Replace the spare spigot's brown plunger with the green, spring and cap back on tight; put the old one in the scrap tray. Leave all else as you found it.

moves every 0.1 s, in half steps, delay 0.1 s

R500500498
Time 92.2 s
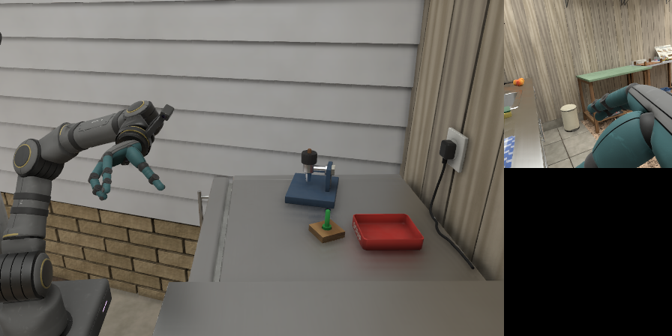C523 R449568400550549429430474433081t513490603i518589604m503590605e373583470

R500496498
R500488498e500488500
R502476498e500476500
R502462498e500460500
R502450498e500450500
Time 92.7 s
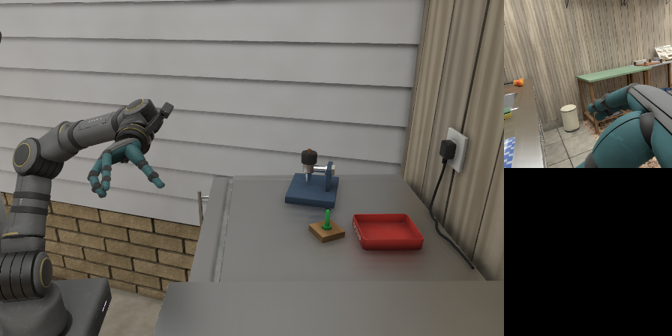C523 R449566400550549429430474433081t513490603i518589604m503590605e373582470

R500438498e502444498
R500432498e503442496
R500436498e503444496
R502444498e500446498
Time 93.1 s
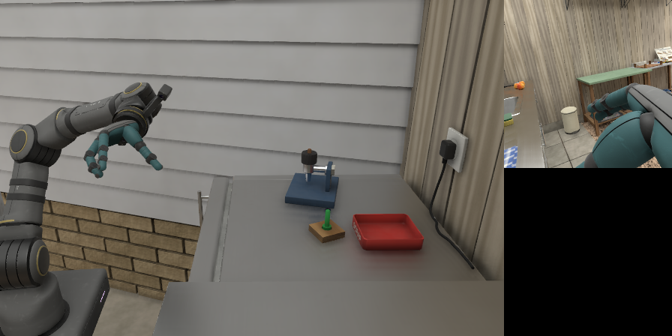C523 R449558400550549429430474433081t513490603i518589604m503590605e373573470

R502448498e500448500
R502448498e500448500
R500448498e500448500
R500450498e500448502
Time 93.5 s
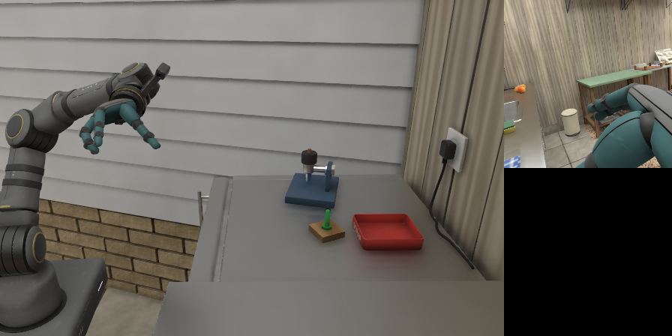C523 R449547400550549429430474433081t513490603i518589604m503590605e373564470

R500448498e500446502
R502446498e500444500
R502444498e500444500
R502446498e500444500
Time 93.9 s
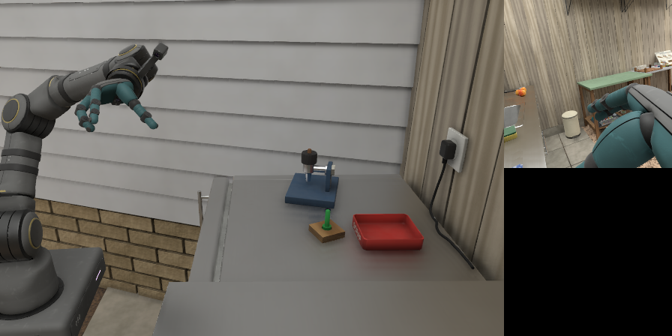C523 R449540400550549429430474433081t513490603i518589604m503590605e373555470

R500444498e500444500
R500444498e500444500
R500444498e500444500
R502444498e500444500
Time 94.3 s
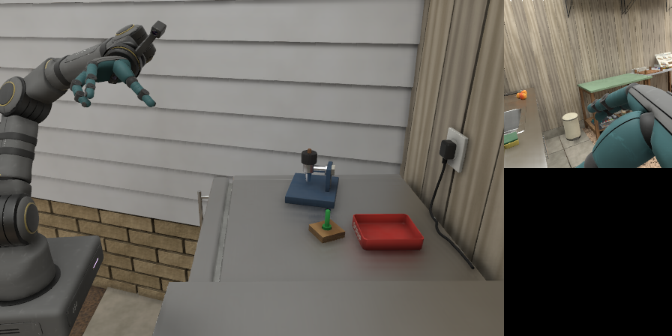C523 R449530400550549429430474433081t513490603i518589604m503590605e373546470

R502446498e500444500
R502454498e499446504
R500466498e497456504
R500480498e497472504
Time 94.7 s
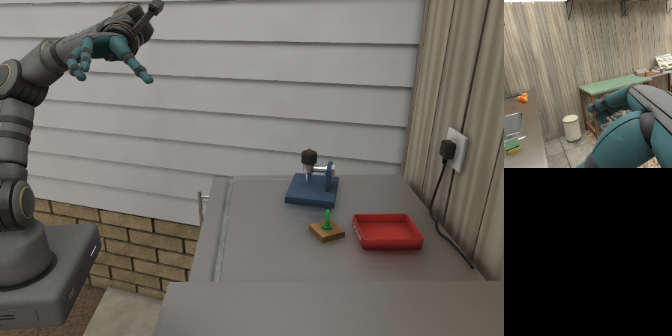C523 R449521400550549429430474433081t513490603i518589604m503590605e373537470

hold
hold
hold
hold
B505502499
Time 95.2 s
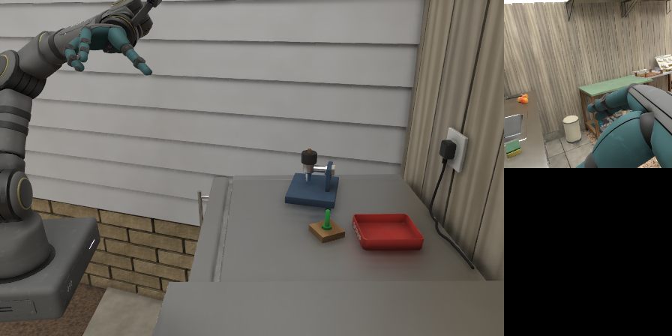C523 R449518400550549429430474433081t513490603i518589604m503590605e373534470

B515508496
R506500499 B529515491
B541522488
B550526485
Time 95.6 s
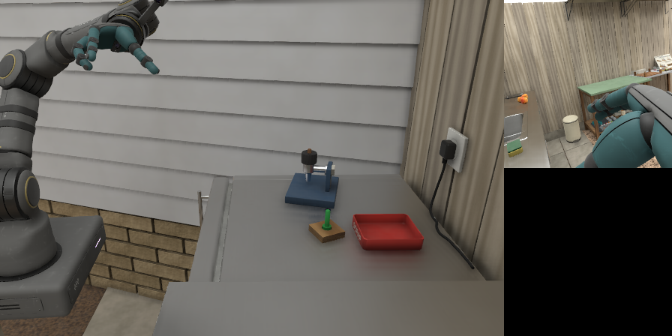C523 R454518401549549428429475434081t513490603i518589604m503590605e379534473

B555529484
B555529484
B551527485
B543523487
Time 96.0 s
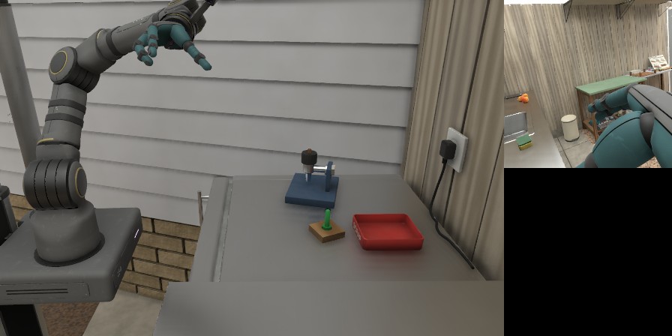C523 R474518410546549426427474437081t513490603i518589604m503590605e401534484

B533517490
R497498495 B519510494
hold
hold
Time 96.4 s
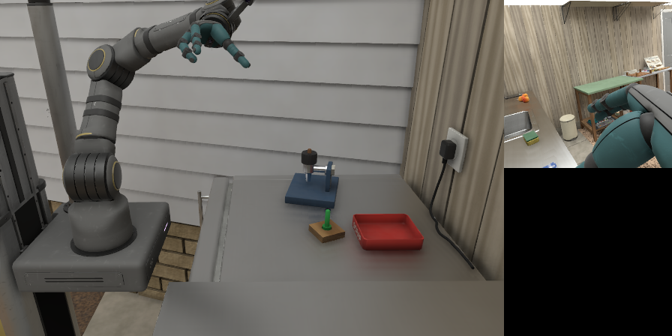C523 R487519415544549425425474439081t513490603i518589604m503590605e416534491

hold
hold
hold
hold
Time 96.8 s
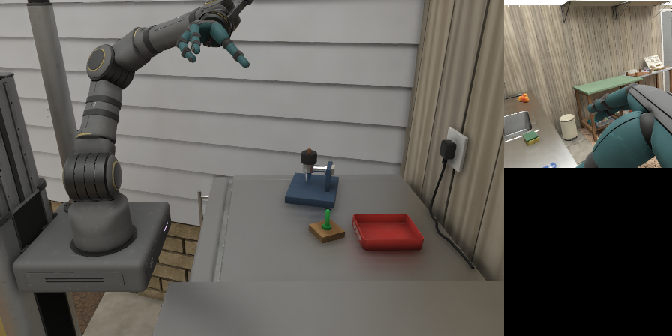C523 R486518415544549425425474439081t513490603i518589604m503590605e416534491

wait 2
R502500498502496500500
R506500501504492501500
R507498505508484501500
R513498508510476502500
R516500511513468505500
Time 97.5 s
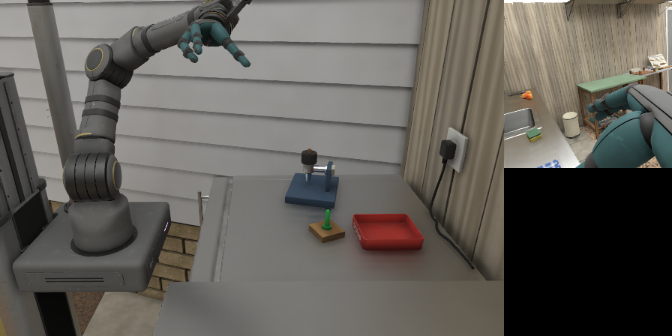C523 R487518415546551427427475436081t513490603i518589604m503590605e415533491

R522502514515460505500e452480471
R527506517519454508500e446478462
R534510523519448510500e444476451
R544516526521442510500e447476444
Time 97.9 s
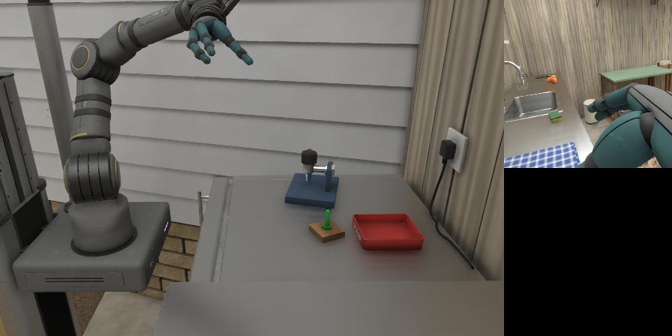C523 R490519418557556440440479423081t513490603i518589604m503590605e408530487

R551524532520436512500e451476436
R560532540520430514500e456476429
R566542549517426515500e465476424
R572550560515424517500e478478421
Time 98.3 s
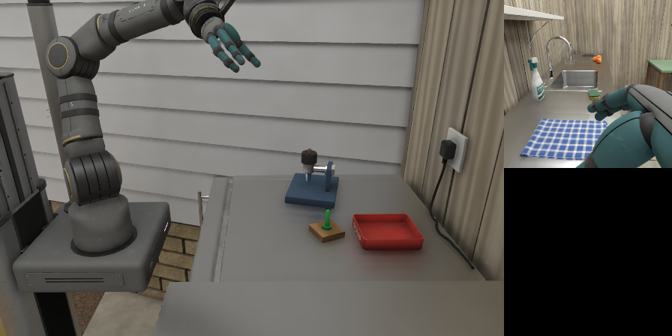C523 R498522425569567472474486404081t513490603i518589604m503590605e400526477

R576560571515424517500e493480419
R578568584511424518500e504482421
R576576593509424518500e517484428
R572580605505426517500e528486436
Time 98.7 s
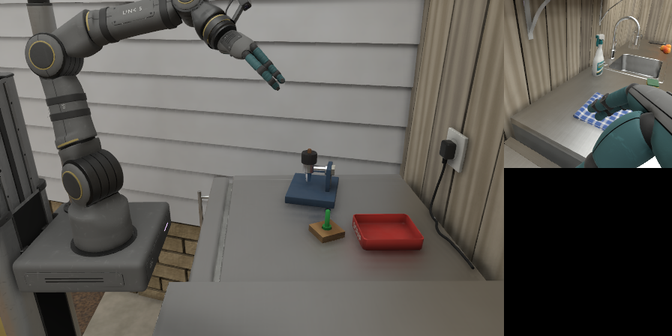C523 R508530435568574503512493401081t513490603i518589604m503590605e397523464

R564584614503428517500e536490446
R556586618499432514500e541492455
R545586620497436514500e545494468
R533584618496440511500e545496478
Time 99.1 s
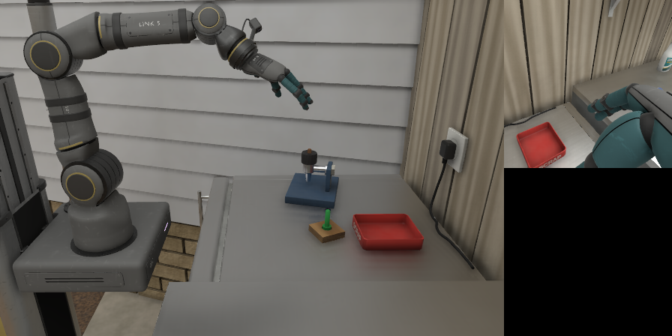C523 R520545456550580533556499417081t513490603i518589604m503590605e403521454

R524580614494446509500e543498488
R515574606493452507500e540500495
R509566595493458505500e535500500
R503558582493462505500e530500503
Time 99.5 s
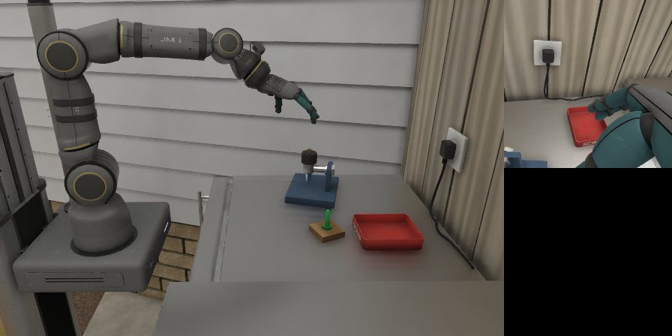C523 R524557473534584543577501436081t513490603i518589604m503590605e410520452

R501546569493470503500
R498536555496476501500
R499526538496484501500
R498516522498490500500
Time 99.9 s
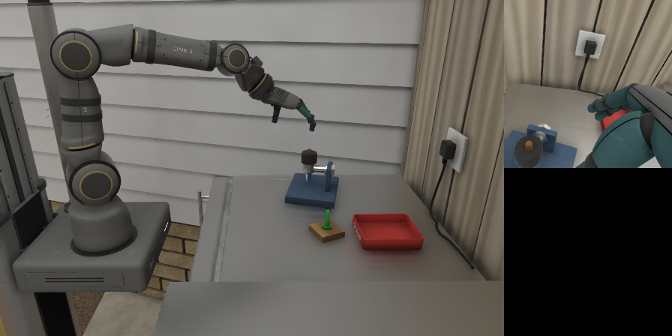C523 R524567487523586545589500453081t513490603i518589604m503590605e415520453

hold
R500502502500498500500
hold
hold
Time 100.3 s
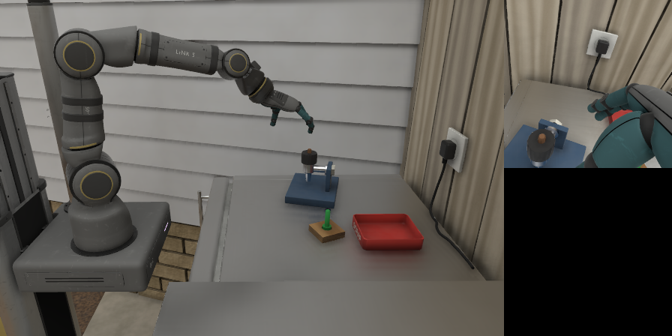C523 R523570491521587545591500459081t513490603i518589604m503590605e415520453

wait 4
R502498498
hold
hold
hold
R508506503495508505500t500501500i500499500m500499500
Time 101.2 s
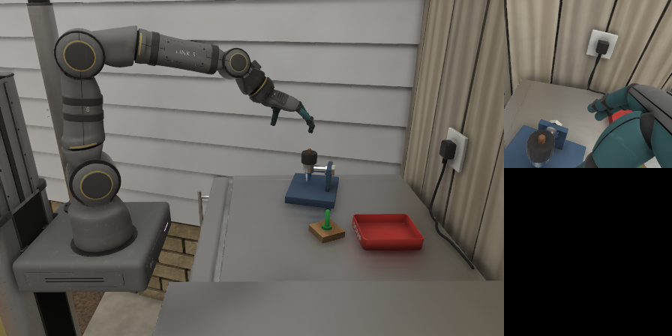C523 R524570491520587545591500459081t513490603i518589604m503590605e416520453

R514514511490516510500t500506501i500494501m500493500
R527526521480530519500t500512501i500489501m500488500
R535536529473542526500t500513501i500487501m500488500
R543542532466550528500t500505501i500497500m500499500
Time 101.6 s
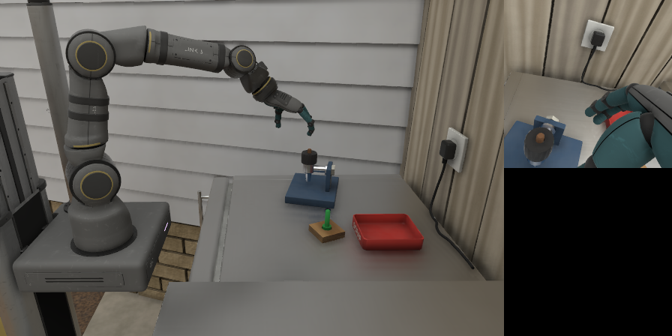C523 R526572493518591537587503450069t513498605i518580605m503581605e420521456

R546544535464554530500t500517500i500490500m500496500e616556597
R546544535462554530500t500503500i500497500m500496500
R544544535464552530500t500510500i500494500m500495500
R535538531471542525500t500495499i500502500
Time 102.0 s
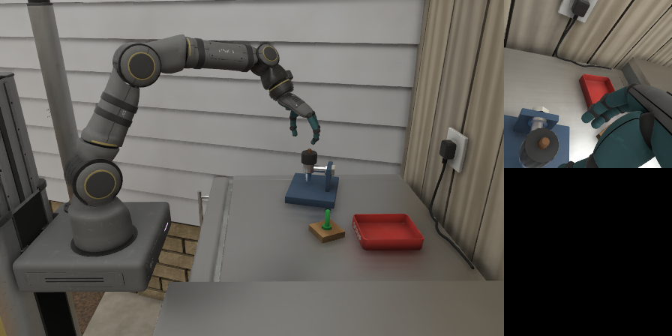C523 R532579497511598516570504428051t513510605i518572606m503576605e438529470

R526530523478532518500
R514516511488518510500
hold
hold
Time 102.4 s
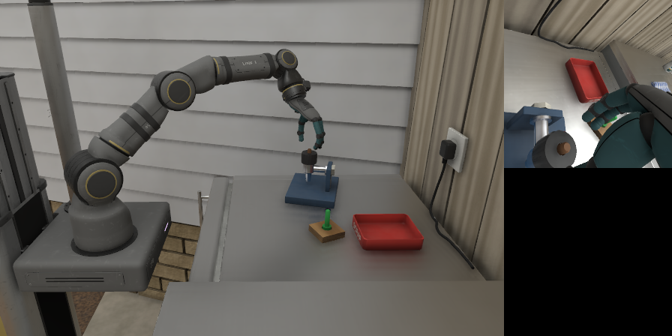C523 R537585501500600500552500415056t513505604i518573606m503574605e453545482

hold
R500500498
hold
R500506498t500504500i500497500m500496500
R500516498500502500500
R500528498500504500500i500497500
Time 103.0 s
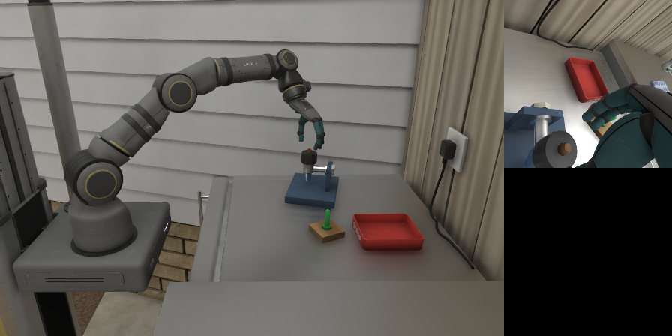C523 R537585501500600500552500415055t513506604i518573606m503573605e454546482

R500540498t500509500i500496500m500497500
R500544498500504500500t500501500i500499500m500499500
R500542498
R500532498
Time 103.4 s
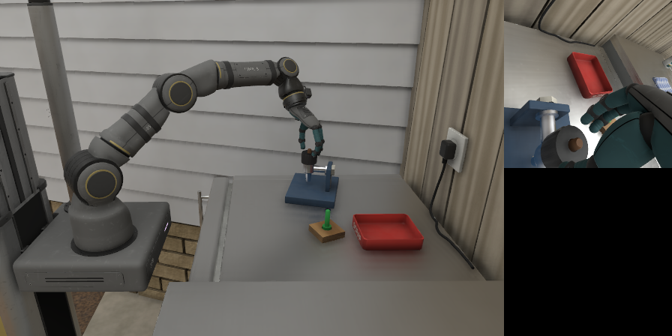C523 R537591501500600500551500414044t513512604i518569606m504569605e454547483

hold
hold
hold
hold
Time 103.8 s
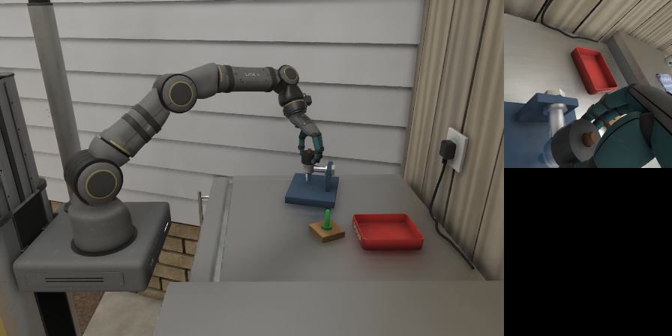C523 R537595501500600500550500413047t512510604i518570606m504569605e454547483

R500498498500498500500t500505500i500495500m500495500
R500498498500496500500i500491500
R500498498500492500500t500505500i500495500m500495500
R500498498500488500500t500500501i500495500m500495500
R500498498502480500500t500507499i500494498m500498499
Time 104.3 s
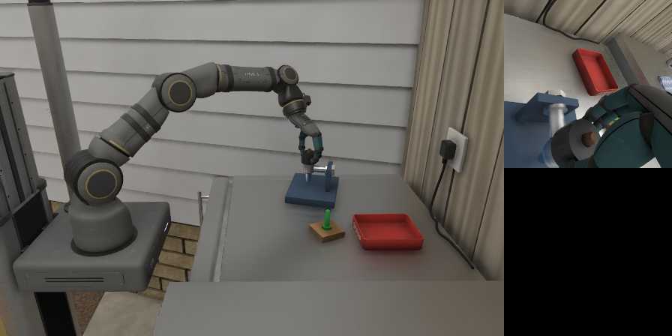C523 R537595501500600500552500415039t513513604i518564606m504564605e453546483

R500500498502470500500t502522495i500484496m500494498
R500500498502454500500t503536488i499477493m500490497
R500498498500438500500t503537486i499475492m500489497
R500498498500418500500t501538485i499473491m501487496
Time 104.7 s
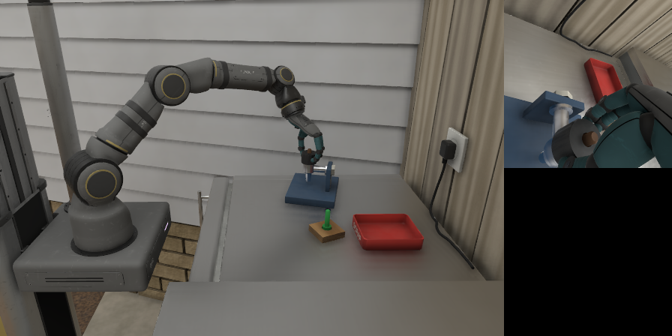C523 R537595501500600500567500426034t516516604i517562605m503561605e450542481

R502498498500404500500t499537485m501489496
R502498500500394500500t495534487i501475492m501491497
R502498500500392500500t493528491i502479494m501493498
R500498500502390500500t492523494i502482496m501495499
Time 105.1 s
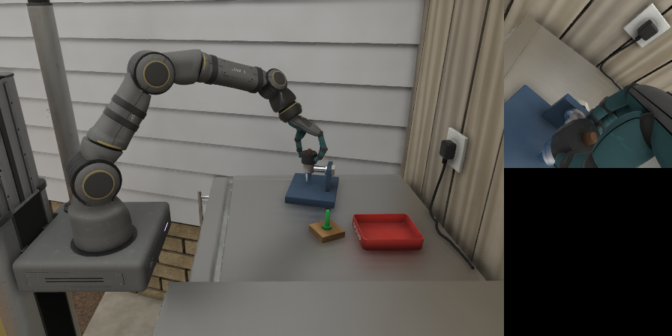C523 R537595501499600500595500470033t517516604i516562605m502561605e444533472

R500498498502398500500t494519495i500485497m501495499
R501498496502426498500t497515497i500488498m501495499
Rt499511498i499490498m501496499
Rt500511498i499491498
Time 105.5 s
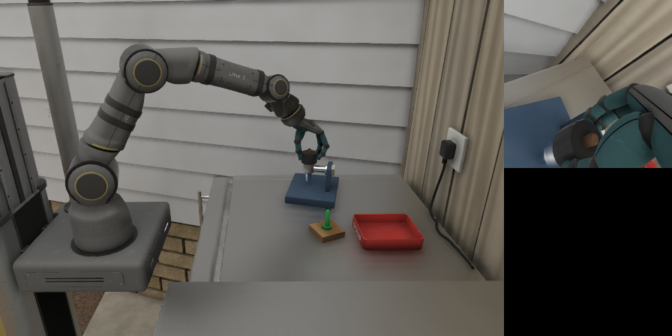C523 R537595502500600500598500522035t510515604i519562606m503563605e443529462

Rt501515497i499489498m500495499
Rt502523494i499484496m500492498
R501498496500500502500t503530491i499480494m500490497
Rt503531491i499479494m501489497
Rt503530491m501490497
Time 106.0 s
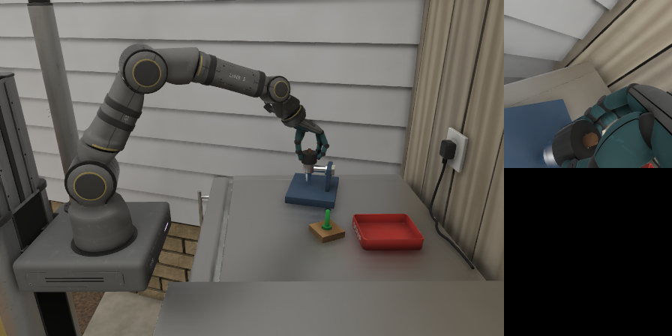C523 R537595502500600500597500525034t511515604i519562605m503562605e443529461

R501498496500500500500t503529491i498481494
R503498496500500498500t501515497i498490498m500495499
R507496497503502494500t500500499i499500500m499500500
R511494496503502492500t500499500i500501500m500501500
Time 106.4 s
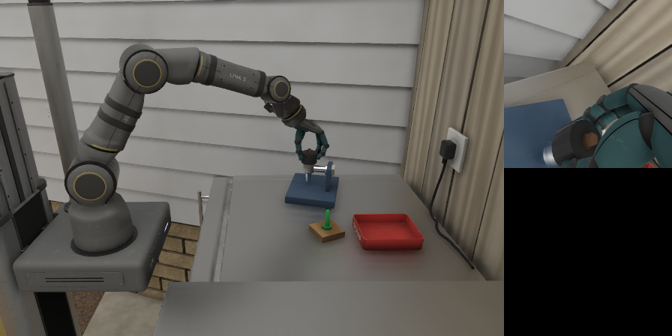C523 R537595502500600500597500525034t511515604i519561605m504562605e443529461

R514492492504504491500t500499500i500502500m500502500
R516490489504504489500i500503500m500503500
R519488487504504489500t499501500i500503500m500503500
R521490486504504491500t499502500i500505500m500504500
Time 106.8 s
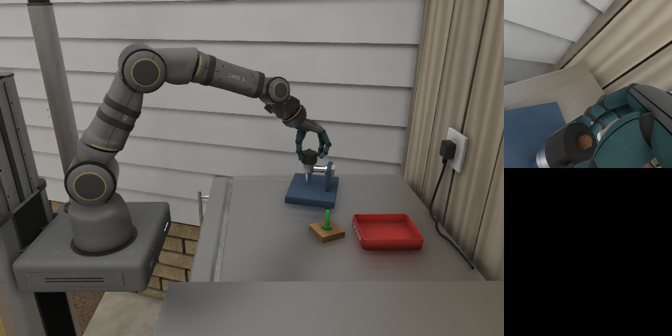C523 R539594501505600502597495524043t512508605i519563606m504564605e442529461

R523492486503504494500t500504500i499504500
R527494489502506498500t501507500
R528496491t502509500m500501500
R529496497502506500500t503511500
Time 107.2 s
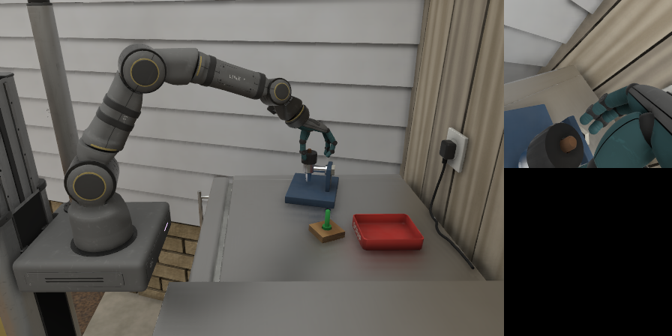C523 R542593499509600503597491522051t511504604i519568606m504567605e443529460

R526498503502506500500t504512500
R524496511502506500500t505512500
R521496518502506500500t507511499
R516500521500508500500t507507499
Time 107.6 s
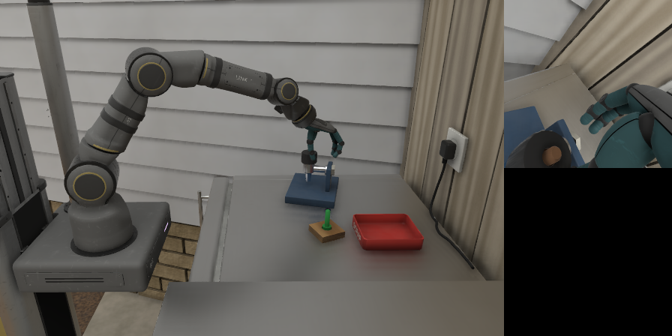C523 R546593498509600503598491519047t508509604i518568606m503568605e446531461

R510500524t507504500
R504500525502508500500t507500500
R497500526502508500500t506496501
R494500523502508500500t505493501
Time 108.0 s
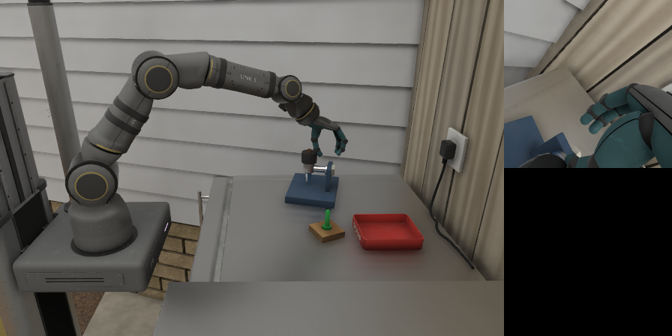C523 R549592502509600503598491515035t512520603i518568606m503568605e448533464

R487502524500506500500t504491501
R483502517500506500500t503489501
R477502514500508500500t501487501
R474502507502508500500t499486501
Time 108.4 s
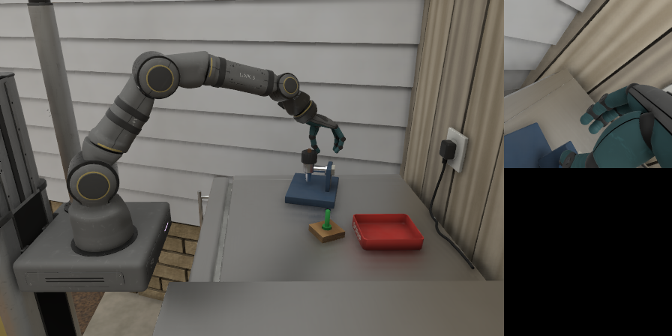C523 R548592505509600503599490511036t517520603i518568606m503568605e448533466

R474502499502508500500t497485501
R475502493502508500500t494486501
R476502485500508500500t493488500
R477500482500508500500t492492500
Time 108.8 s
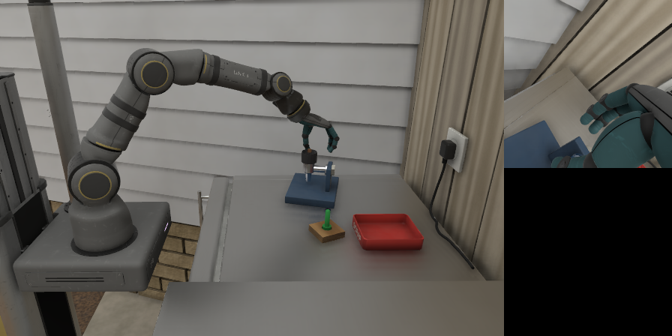C523 R544592507509599504599490507046t520509605i518568606m503568605e444531467

R482500476500506502500t491496499
R487498473500506502500t491500499
R491500472500506502500t492503499
R497500471500508500500t493505500
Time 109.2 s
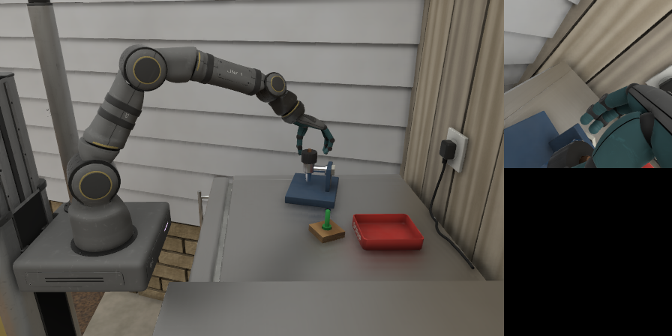C523 R541592504509600504600491503054t514501604i518568606m503568605e441529466

R503498470502508500500t495507500
R509500471502508500500t496508500
R515500474502508500500t498510500
R518500477500508500500t500511500
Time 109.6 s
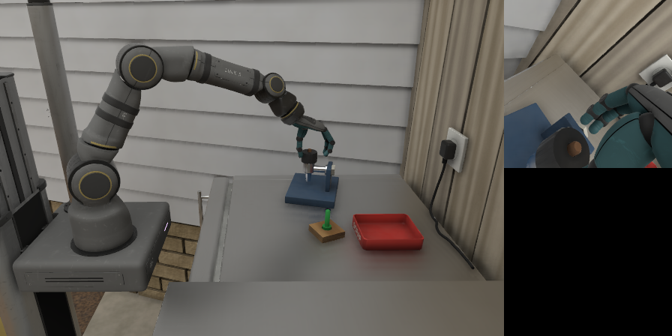C523 R541592500509599504600491499053t509503604i518568606m503568605e440529465

R523500484500508500500t502511500
R526498491500508500500t504510500
R527498497t505509500
R526498503502506500500t506508500
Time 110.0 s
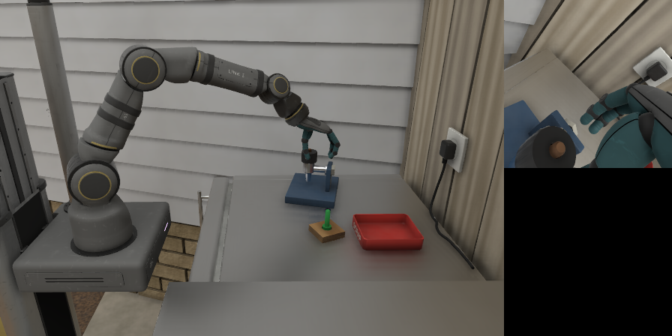C523 R544592496509600503599491495047t507509604i518568606m503568605e442530466

R523500510502508500500t507507500
R519500516502508500500t507504500
R516500521502508500500t507502500
R510500524502508500500t508499501
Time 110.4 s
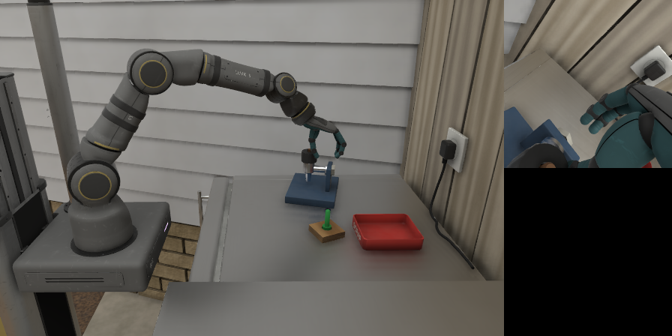C523 R548592497509600504599491491039t509517604i518568606m503568605e445532467

R504500525502508500500t508496501
R497502526500508500500t507493501
R493502525500506500500t506490501
R487502524500506500500t504488501
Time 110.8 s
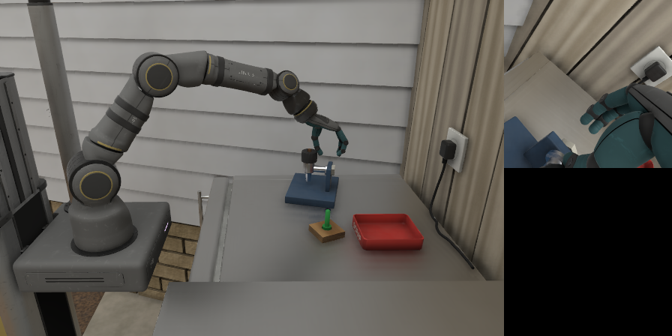C523 R549591500509600504599491487035t513520604i518568606m503568605e447534469

R482502519500506500500t502486501
R477502514502506500500t499485501
R474502507500506500500t496486500
R474502499500506500500t494488500
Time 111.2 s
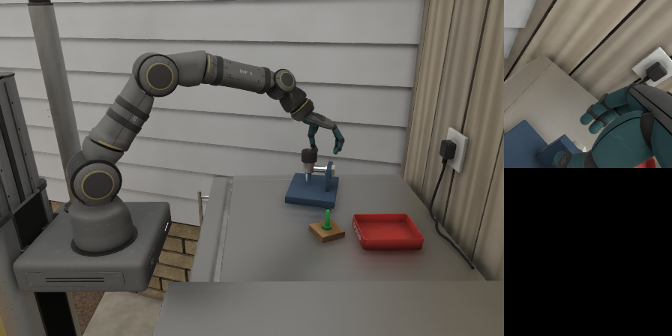C523 R547591504509600504598491484041t521514605i518568606m503568605e446534471

R473500493500506500500t493490499
R476500489500506500500t492494499
R477498483t491497499
R482498478502504502500t491501500
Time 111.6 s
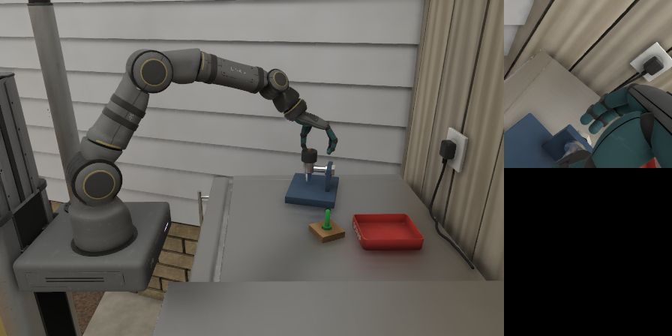C523 R543592504510599504598491480052t518503604i518568606m503568605e443532471

R486498475502504502500t492503500
R493500472t493505500
R497498471500504500500t495507500
R503500470500504500500t496509500
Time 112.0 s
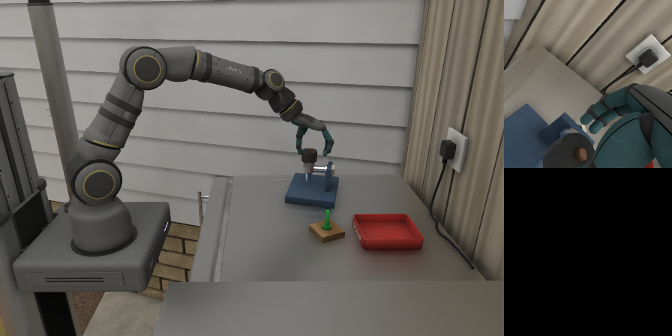C523 R540591502509600504597492478054t512502604i518568606m503568605e440530470

R509498471500504500500t498510500
R510500477500504500500t500511500
Rt502511500
Rt503511500
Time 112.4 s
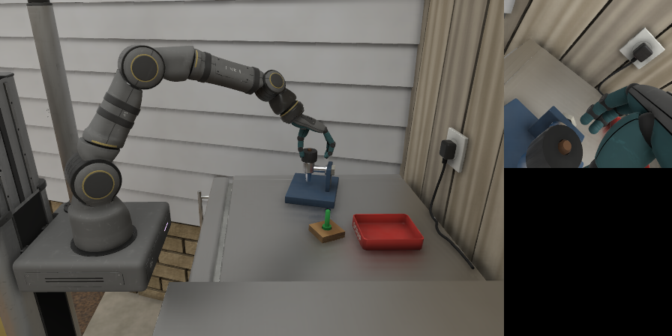C523 R541591497509600504597492476050t507506604i518568606m503568605e440530469

Rt505510500
Rt506509500
R504498501t507508500
Rt507508500
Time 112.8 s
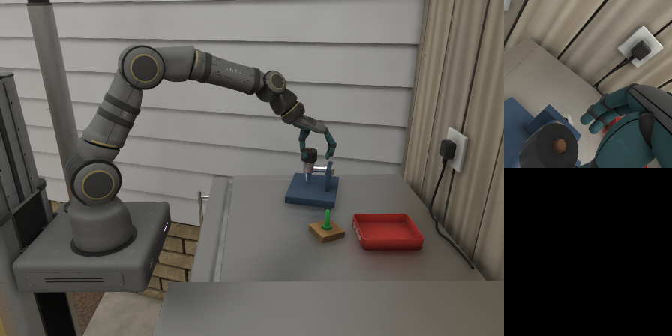C523 R541591496509600503597492476045t507510604i518568606m503568605e440530469

Rt508507500
Rt509507500
Rt510507500
R506498501502502500500t510507500
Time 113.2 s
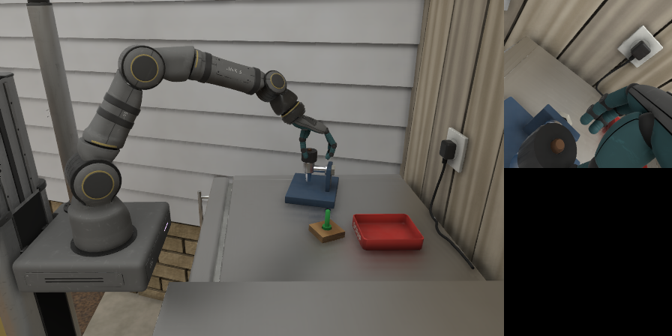C523 R541591496509600503597492476044t509511604i518568606m503568605e440530468

R508498499502506500500t511507500
R513498496502510500500
R519498497502512500500t511507500
R521498498502512500500
